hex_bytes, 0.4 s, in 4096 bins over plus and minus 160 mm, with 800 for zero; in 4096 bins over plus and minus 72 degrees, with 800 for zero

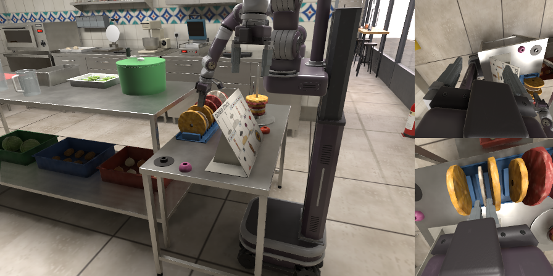R -45 447 1424, -22 97 8, 33 0 95, 14. L 122 160 831, -6 99 -8, -75 1 67, 94. Base. Camera 1328, -1 41 91, 100 3 0

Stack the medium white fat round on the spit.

8137F4A6A800800800DAD803804801800800800000800800800
